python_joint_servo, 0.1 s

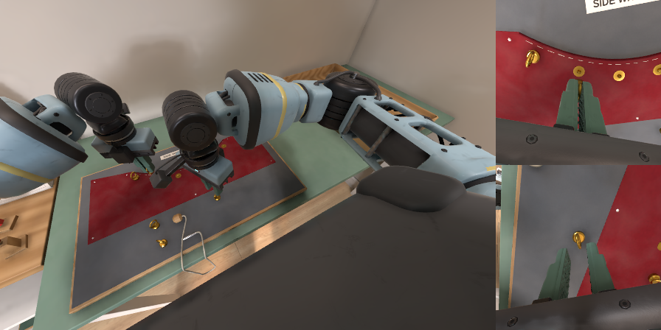R joints 115 23 -82 112 85 -98 -31, 429 -53 76, -1 -1 -100, 87 49 -1, 21. L joints 114 20 -77 83 80 -99 39, 571 86 77, 1 0 -100, -39 -92 0, 4. Torso joints 317. Base. Camera 207 -34 448, 53 -28 -80, -46 -89 0
right.servo_j([2.004, 0.403, -1.433, 1.963, 1.490, -1.705, -0.535])
right.gripper.move(0.021)
left.servo_j([1.985, 0.351, -1.343, 1.453, 1.392, -1.719, 0.675])
left.gripper.move(0.004)
torso.move(0.317)
base.move(0.000, 0.000, 0.000)

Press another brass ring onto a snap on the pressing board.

left.servo_j([1.964, 0.347, -1.351, 1.446, 1.373, -1.701, 0.671])
left.gripper.move(0.000)
